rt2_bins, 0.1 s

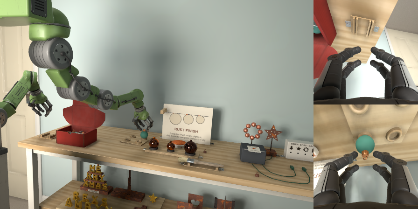R 766 -339 84, 49 -11 -87, 20 98 0, 34, tips 19 -25 146, 18 25 147, -18 25 147, -18 -25 147. L 533 249 164, 49 8 -87, -17 99 0, 21, tips 18 19 147, 18 -19 146, -18 -19 147, -18 19 147. Base. Camera -642 -819 477, 95 28 -16, 29 -96 5

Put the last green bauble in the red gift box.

0 128 128 128 128 128 128 205 128 130 128 128 126 128 128 126 128 128 130 128 128 128 128 128 128 128 212 128 128 128 128 128 128 128 128 128 128 128 128 128 128 128
